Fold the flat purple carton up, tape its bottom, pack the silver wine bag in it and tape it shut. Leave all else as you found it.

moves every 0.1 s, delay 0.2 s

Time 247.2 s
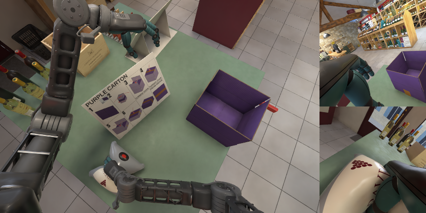C568 R440699242492600505418491557074t514503626i519592626m504593625r489613617e556644220 L486594342532595496412529463069t515495624i521411625m504412625r487411622e411613279 E508569

R510512497
R509508497t503538495m501482498r499498501
R508504497t503537495i500479499m500482498
R507500497t503536494m500482498
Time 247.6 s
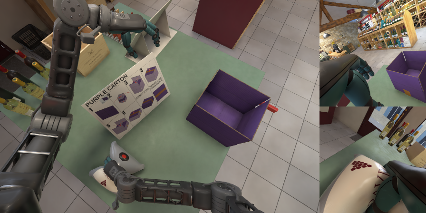C568 R440697241493600505418491557068t515507626i520590626m504591625r489612617e556644220 L487594342532595496412529463069t515495624i521411625m504412625r487411622e411613279 E508569

R506496497i500479499m500482498
R505492497t503534492i501479498m500481498
R507487498t502534491i501478497m500480497
R509481500t503537488i501474495m501476496e509498504
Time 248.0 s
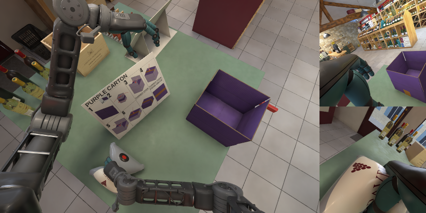C568 R442694241494600504418492557057t515515626i520585626m504587625r489611618e557644220 L487594342532595496412529463069t515495624i521411625m504412625r487411622e411612279 E508569

R512475501500501500500t503536487i500473494m501475496r499499501e511497506
R513471503t502535486i500473494m500475495
R516470506499503500500t502534486i500475494m500476495r499498501
R517463510499504501500t501534486i501476494m500478494r499497501
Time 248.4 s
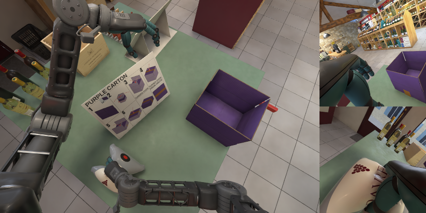C568 R446687241494600504419493558036t518525624i520576625m505577626r489610618e562643222 L487594342532595496412529463069t515495624i521411625m504412625r487411622e411612279 E508569

R518462515500505502500t502535486i501477494m500478494
R517464518500506502500t502536485i501477493m500478493
R517470518499507501500i500477493r500495502
R516474515499506501500t502537485i500477493m499479493r500488503
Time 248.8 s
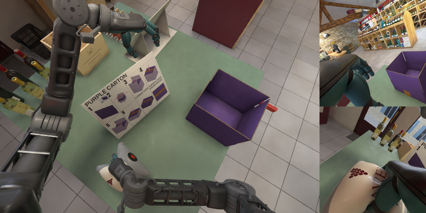C568 R454675245493600503423492563030t518525623i520570625m505571627r488608619e569642222 L487594342533594496412529463069t515495624i521411625m504412625r487411622e411612279 E508569

R512480510499504500500t502537484m499479492
R506486507500502500500t502538484i500478493r500492502
R502491504m500480492r500494501e501498504
Rm500480492e500499504
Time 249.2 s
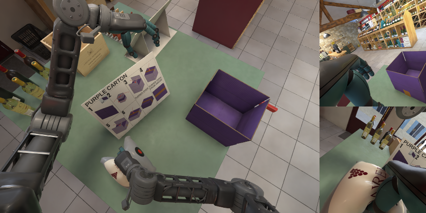C568 R461668251492600502428493569028t518525623i520568625m504568627r488598622e572641223 L487594342533594496412529463069t515495624i521411625m504412625r487411622e411612279 E508569

Ri501478492
Rt502539483r499496500
R499494500i501478492
Rm500480492r499496500
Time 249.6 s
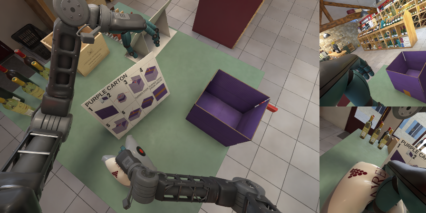C568 R461667251492600503428492569027t518525624i520567625m504567627r488595622e572641224 L487594342532595496412529463069t515495624i521411625m504412625r487411622e411612279 E508569

Rr500496500
Ri500478492r500495500
hold
Rr500495500
Rt502539483i501478492r500495500
hold
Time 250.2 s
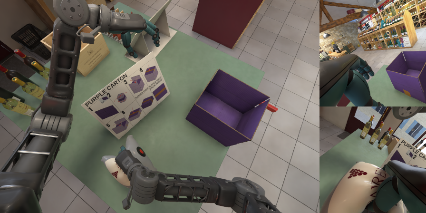C568 R461667251491600503428492569026t518525623i519567625m503566627r488590622e572641224 L487594342532595496412529463069t515495624i521411625m504412625r487411622e411612279 E508569

Rr500495500
R500494501m502480492r500495500
R503492505499501500500r500495500
R508489511499503500500r500495500
R516485519499505500500i501478492m500480491r499495499
R522481527499507501500t502540483
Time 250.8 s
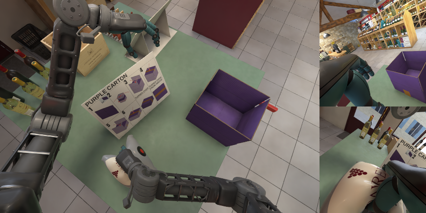C568 R462666252491600502429492570026t518525624i519566625m505566628r489588622e573641224 L487594342532595496412529463069t515495624i521411625m504412625r487411622e411612279 E508569

R526479532499508501500r499494499e517492509
R527478533499508501500i502478492r500494500e518491510
R528477533499508501500r500494500e517491509
R528477533499508501500r500494500e515491509
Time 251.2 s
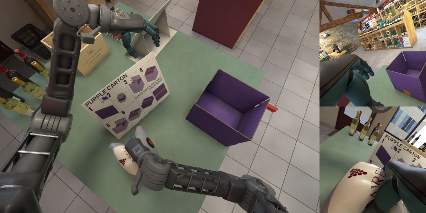C568 R473660266489599502438492578025t518526624i519566625m505565628r488586621e580638226 L487595342533594496412529463069t515495624i521411625m504412625r487411622e411613279 E508569

R528477533498508501500i500477492m500480491r499494500e514491509
R527477534498508501500e513491509
R527476534499509501500r499494499e512491510
R527475533499509500500e510491511
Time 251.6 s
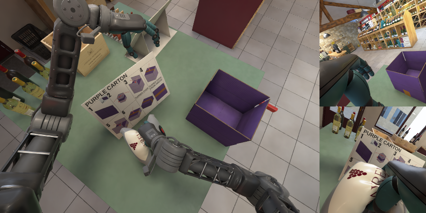C568 R483654278487599501447493584024t518526624i519566625m505565628r488584622e586635228 L487595342533594496412529463069t515495624i521411625m504412625r487411622e411613279 E508569

R525471531499509500500r500494499e507492513
R523467529499509500500r500494500e504490516
R521464527499509499500t502540482e502490520
R520462526500509498500e500489522
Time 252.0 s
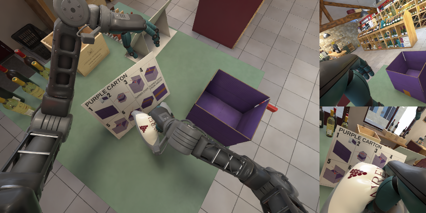C568 R495645291485599501458493591024t518526624i518565625m505564628r488583621e590631232 L487595342532594496412529463069t515495624i521411625m504412625r487411622e411613279 E508569

R520461526500509498500r500494499e498488523
R520460527499509499500e497488523
R520461527499509499500e497487523
R520461526499509498500r499494500e497486523
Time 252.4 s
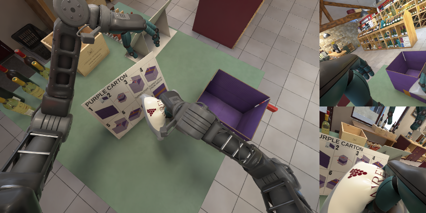C568 R504629304487599502472494596024t518526624i518565625m505564628r488582621e590626242 L487595342532595496412529463069t515495624i521411625m504412625r487411622e411613279 E508569

R521462525500509498500e499484522
R523464524500509498500m500480491e500485519
R528471519500511498500e505488512
R533479513501512498500r500494499e512490504
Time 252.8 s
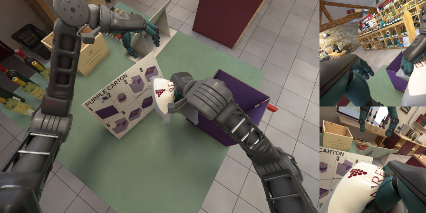C568 R514616314488599504485495599024t518526624i518565625m505564628r488581622e589620250 L487595342532595496412529463069t515495624i521411625m504412625r487411622e411613279 E508569

R538488507503513497500e518494495
R542492503504514496500e521497488
R543495501503514496500e522497486
R543495502503514496500e521497486
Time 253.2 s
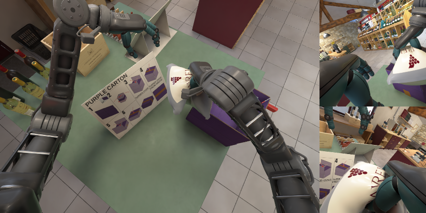C568 R529612318493599509504491600024t518526624i518565625m505564628r488581622e596617247 L487595342532595496412529463069t515495624i521411625m504412625r487411622e411613279 E508569

R543494502503515496500i502478492r499494499e520497486
R543493502504515497500e519495485
R543494502504514497500e519494485
R542495502503514496500t502541482e517495486
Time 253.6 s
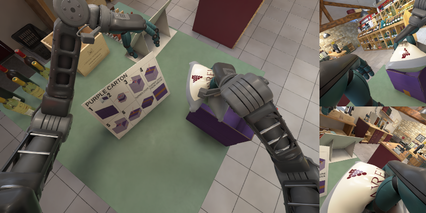C568 R546612318499599515522486597023t518526624i519564625m505564628r488581621e603617242 L487595342532595496412529463069t515495624i521411625m504412625r487411622e411613279 E508569

R543495502503515496500e516495487
R542494503503515497500r500494499e516493487
R541494502503514497500i500478492m500480491e514494488
R538494502503513497500e513495488
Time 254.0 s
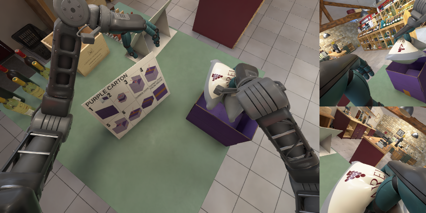C568 R567613319508598521543478588023t518526624i520564625m505564628r488580621e612614232 L487595342532595496412529463069t515495624i521411625m504412625r487411622e411613279 E508569

R530494502502510497500e509495493
R520494502501507498500e505497497
R509493502t502542481m500480490e503498500
R503494501
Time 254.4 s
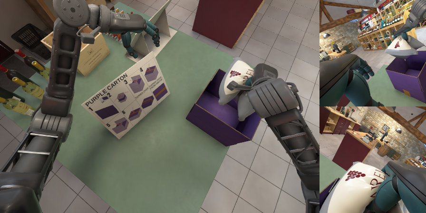C568 R580613320515596523554473580023t518526624i518563624m505563628r488579621e615612228 L487595342532595496412529463069t515495624i521411625m504412625r487411622e411613279 E508569

hold
Rr500494499
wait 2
R501493501
R501492501
R502492501499500501500
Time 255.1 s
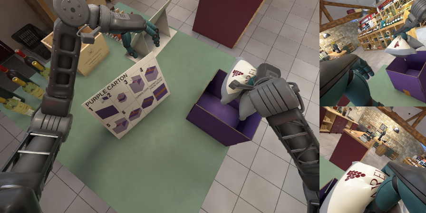C568 R581613320516596523555472579022t518526624i518563624m506563628r489578621e616612228 L487595342532595496412529463069t515495624i521411625m504412625r487411622e411613279 E508569

R501493501
hold
hold
hold
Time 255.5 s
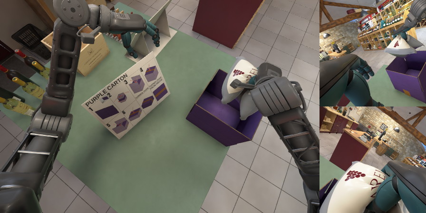C568 R581613320515596522555473579022t518526624i518563624m506563628r489578621e616612228 L487595342532595496412529463069t515495624i521411625m504412625r487411622e411613279 E508569

hold
Ri502479492
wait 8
Re507489501
Re516477502
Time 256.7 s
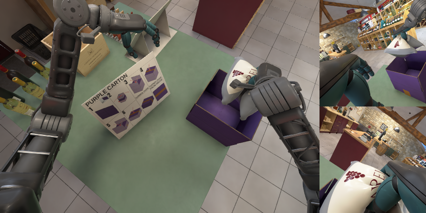C568 R581613320515596522555473579022t518526624i519562624m506563628r489578621e616612228 L487595342532595496412529463069t515495624i521411625m504412625r487411622e411613279 E508569

R501493501499501500500e522468503
R500494501e526458504
Re519464501
R501494500e514471501
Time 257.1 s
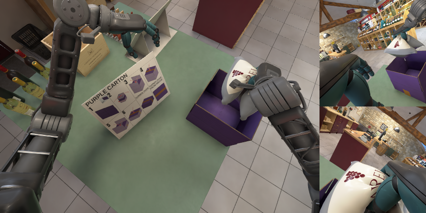C568 R581613320516596522555473579022t518526624i519562624m506563628r489578621e623601228 L486595342532595496412529463069t515495624i521411625m504412625r487411622e411612279 E508569

Re515466501
Re510474501
R501493500499500501500e506483502
Re506485501
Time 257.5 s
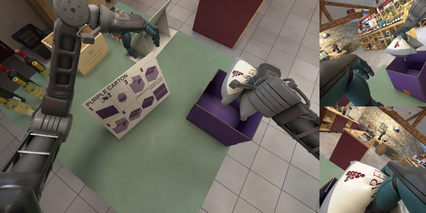C568 R581613320516596522555472579022t518526624i519562624m506563628r489578621e626594229 L487595342532595496412529463069t515495624i521411625m504412625r487411622e411613279 E508569

R502493501
hold
hold
hold
